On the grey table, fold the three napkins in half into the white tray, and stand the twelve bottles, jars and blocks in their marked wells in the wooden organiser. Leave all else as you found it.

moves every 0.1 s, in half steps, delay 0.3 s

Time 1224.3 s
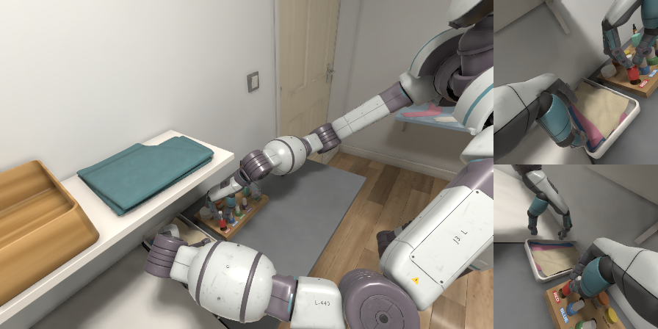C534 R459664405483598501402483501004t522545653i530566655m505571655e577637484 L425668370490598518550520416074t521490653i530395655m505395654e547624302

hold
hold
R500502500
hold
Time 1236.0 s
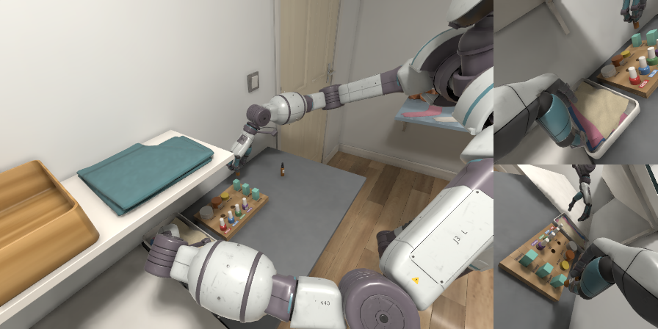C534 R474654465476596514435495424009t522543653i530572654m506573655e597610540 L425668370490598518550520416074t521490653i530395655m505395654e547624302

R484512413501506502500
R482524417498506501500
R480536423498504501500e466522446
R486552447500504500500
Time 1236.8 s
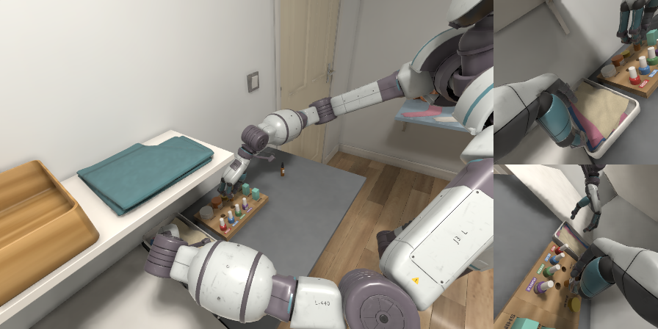C534 R468665435477596516430495429009t522543653i530572654m506573655e583619520 L425668370490598518550520416074t521490653i530395655m505395654e547624302

hold
R500502500
hold
Rt499508498i500496499m500496498
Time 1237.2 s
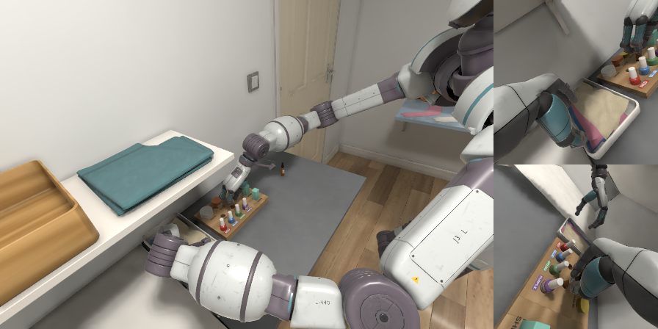C534 R468670435477596516430495429009t522543653i530572654m506573655e585622519 L425668370490598518550520416074t521490653i530395655m505395654e547624302

hold
hold
hold
R500502500
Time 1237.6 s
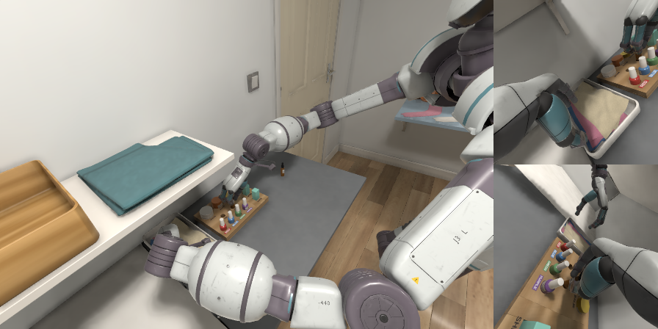C534 R468671435477596516430494429009t522543653i530572654m505573655e585622519 L425668370490598518550520416074t521490653i530395655m505395654e547624302

R499504503
R499504503
hold
hold
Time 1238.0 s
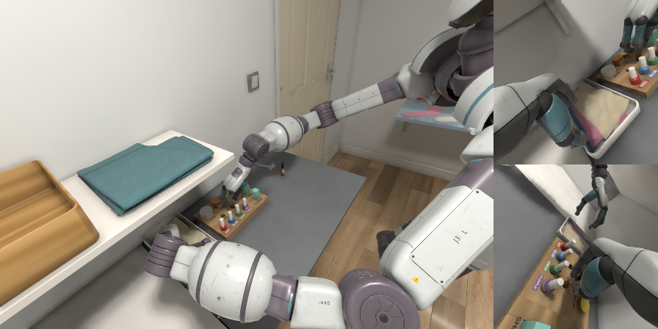C534 R468671435477596516430495429009t521543653i530572654m505573655e585622519 L425668370490598518550520416074t521490653i530395655m505395654e547624302

R502500499
hold
R502502499
hold
R501500497
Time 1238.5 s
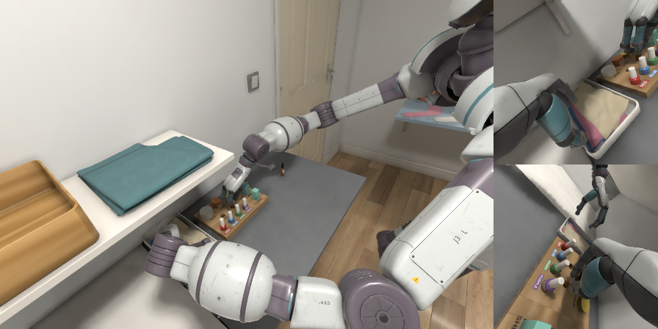C534 R468671435477596516430494429009t521543653i530572654m505573655e585622519 L425668370490598518550520416074t521490653i530395655m505395654e547624302

hold
hold
hold
hold
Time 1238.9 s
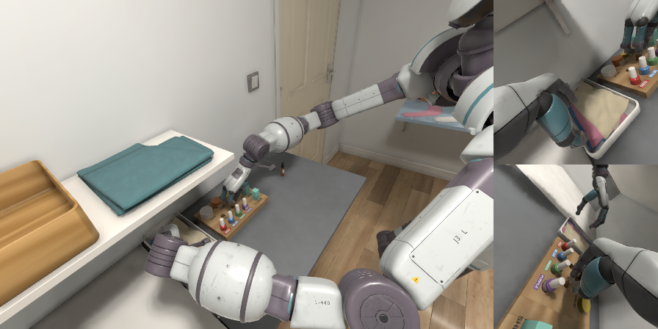C534 R468672435477596516430495429009t521543653i530572654m505573655e585622519 L425668370490598518550520416074t521490653i530395655m505395654e547624302

R499502503
hold
R500504500
hold
R500506500
R500508500
R500510500
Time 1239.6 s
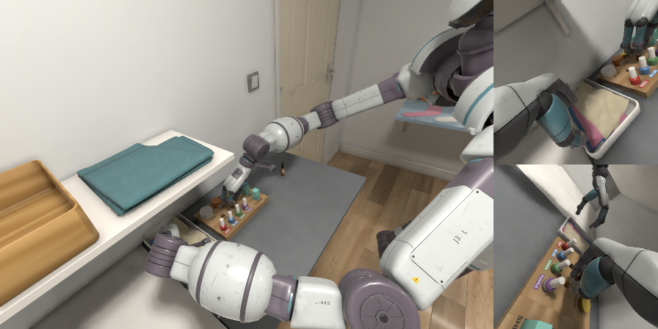C534 R468672435477596516430495429009t521543653i530572654m505573655e585623519 L425668370490598518550520416074t521490653i530395655m505395654e547624302

R500510500
R500510500
R500512500
R500512500
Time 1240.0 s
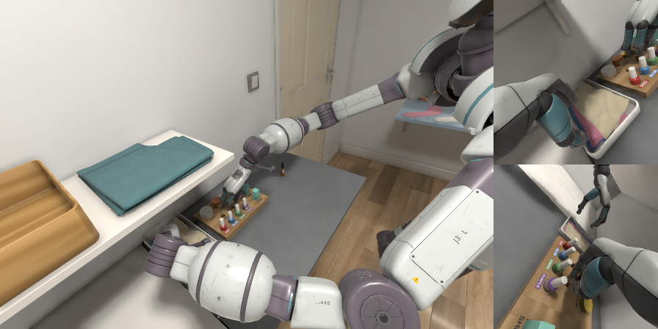C534 R468674435477596516430495429009t521543653i530572654m505573655e585623518 L425668370490598518550520416074t521490653i530395655m505395654e547624302

R500510500
hold
hold
hold
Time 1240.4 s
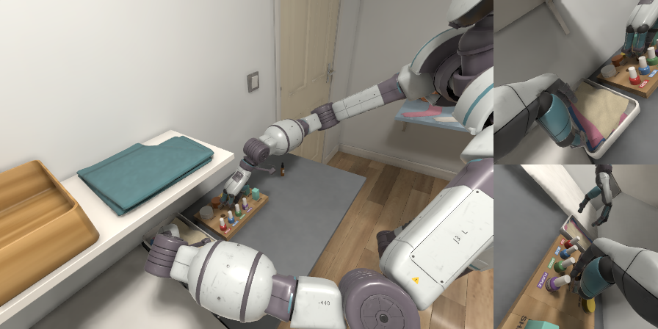C534 R468676435477596515430494429009t521543653i530572654m505573655e586624518 L425668370490598518550520416074t521490653i530395655m505395654e547624302

Rt499504499i500498500m500498499
Rt499500500i500499500m500499500
Rt500499500i500501500m500501500
hold
R500500500t500499500i500502500m500501500
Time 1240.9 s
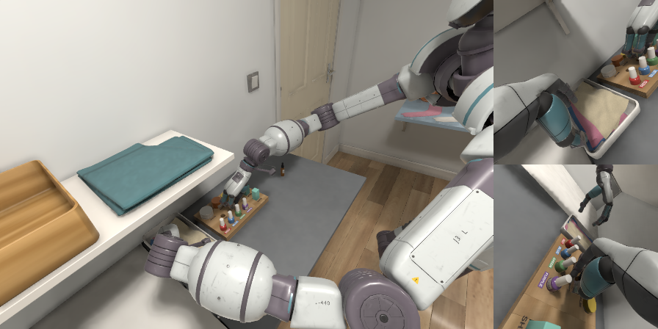C534 R468677435477596516430494429010t521542654i530572655m505574655e586624518 L425668370490598518550520416074t521490653i530395655m505395654e547624302

Ri500502500m500501500
Rt500495500i500506500m500505500
Rt500492500i500509500m500508500
Ri500507500
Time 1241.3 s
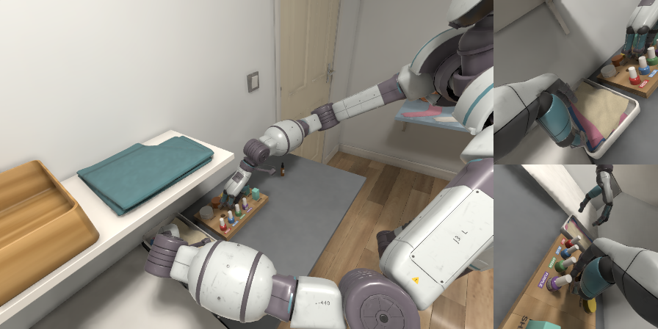C534 R468677435477596516430495429013t521541654i530574654m505575655e586624518 L425668370490598518550520416074t521490653i530395655m505395654e547624302

hold
hold
hold
hold
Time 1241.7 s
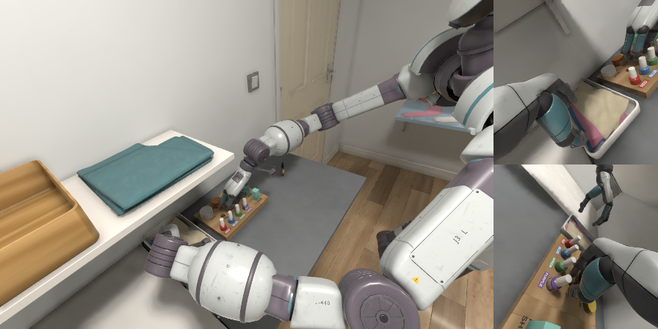C534 R468677435477596516430495429029t521533654i530582654m505583655e586624518 L425668370490598518550520416074t521490653i530395655m505395654e547624302

hold
R500474500
R500450500e490474511
R500430500
R504432502
R520444521497504495500
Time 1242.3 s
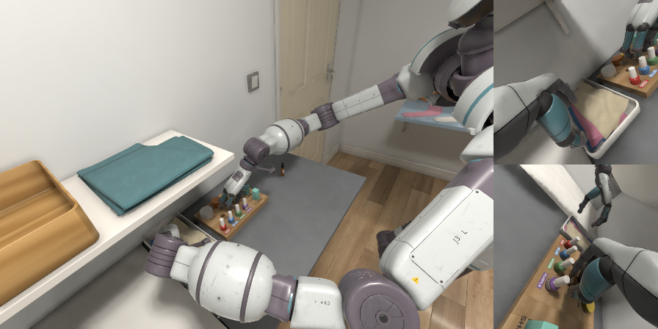C534 R468671435476596516430494429029t521533654i530583654m505583655e585622519 L425668370490598518550520416074t521490653i530395655m505395654e547624302

R535456542493508493500
R554472561490510492500
R565486570490508492500
R569496573491508494500e568494568
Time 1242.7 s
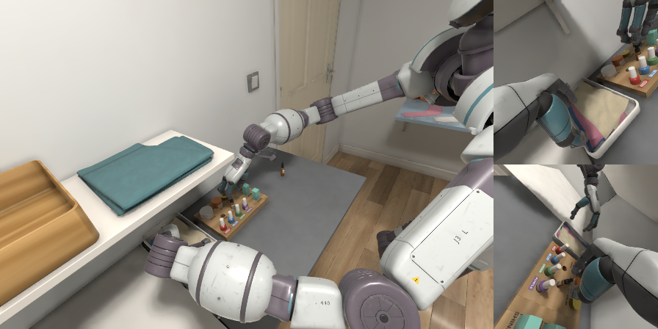C534 R472659439479597514428495431029t521533654i530583654m505583655e586617525 L425668370490598518550520416074t521490653i530395655m505395654e547623303

R568500568491508494500
R567502567493506493500
R564498566493506493500
R567500567493506493500
